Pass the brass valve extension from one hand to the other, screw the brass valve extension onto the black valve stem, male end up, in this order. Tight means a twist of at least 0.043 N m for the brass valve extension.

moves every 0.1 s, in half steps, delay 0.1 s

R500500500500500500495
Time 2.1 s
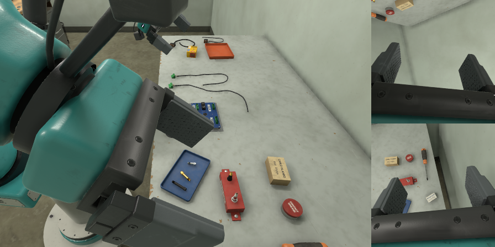C544 R505540273581557491494492401094 L498561401576561478550466579094

R500506507
R499516517501502502494
R497530533501506502500
R497544547504510502495
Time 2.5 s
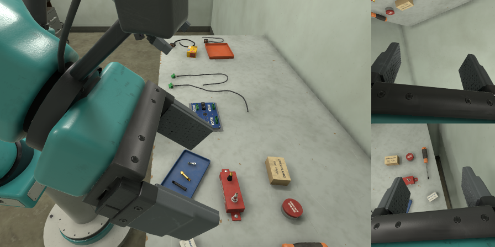C544 R505543277581558489492492401083 L498561401576561478550466580094

R495558560505512504500
R496564569503512505495
R495568570503512505500
R494570568505514504494
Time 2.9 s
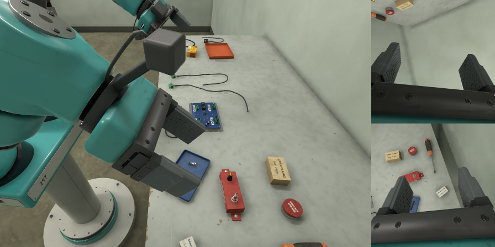C544 R504557291577561483483495402073 L498561401576561478550466580094

R493572571506514506500
R495572570504516507495
R494572568504516507500
R494572568504516507495
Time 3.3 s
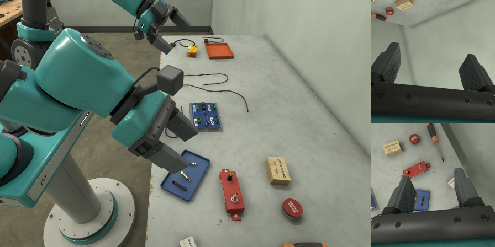C544 R502571304573564477473497404062 L498561401576561478550466580094

R494574565506518506500
R496576564507518507495
R493578564505520508500
R494580561505522508494
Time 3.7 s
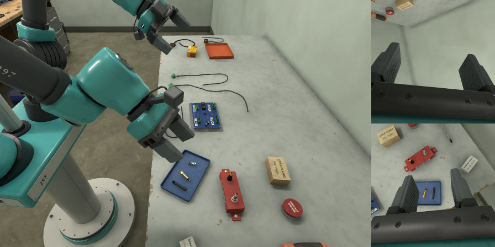C544 R501587318566569471460499408052 L498561401576561478550466580094

R493582559508524509500
R494582554508524509495
R493588549509528511500
R494590542510532512495
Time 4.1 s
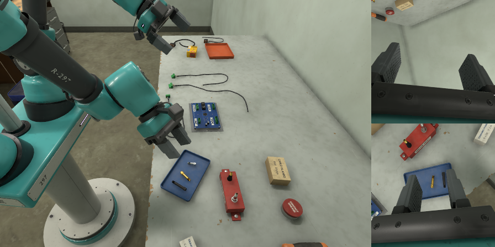C544 R499608332553576462441501419041 L498561401576561478550466580094

R494580532508530512500
R495562518506524510500
R495540508504516507500
R498516501502508503500
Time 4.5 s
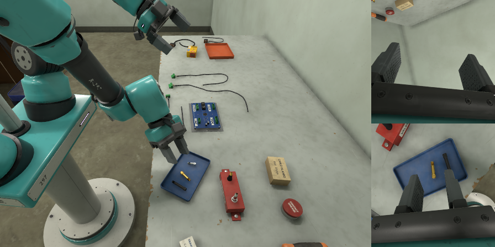C544 R498622337540582458427500432036 L498561401576561478550466580094

R500502500
hold
R500500500500500500495
R505510497
R512524492500498500491
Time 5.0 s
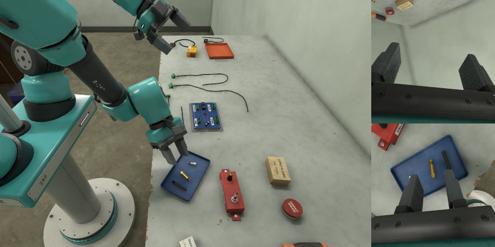C544 R498622337539582458426500432036 L498561401576561478550466580094

R518540491
R521554489500500500495
R518554491
R510544494
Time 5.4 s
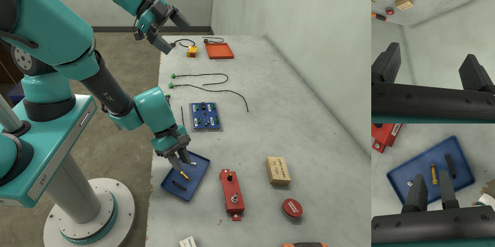C544 R502630335539582458427500432022 L498561401576561478550466580094

R505526497
R502510499
hold
hold
